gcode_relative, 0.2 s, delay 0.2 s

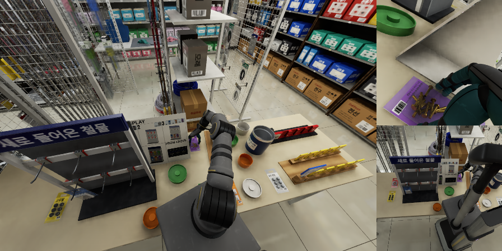R 459 -163 17, -33 9 -94, 27 96 0, 56, tips 13 9 105, 18 79 107, 4 77 105. Base. Camera 11 121 764, 61 -32 -73, -46 -89 0

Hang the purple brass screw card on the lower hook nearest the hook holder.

G91 G1 X-2.1 Y-7.8 Z25.0 A-2.9 B-1.3 C0.0 S40.7
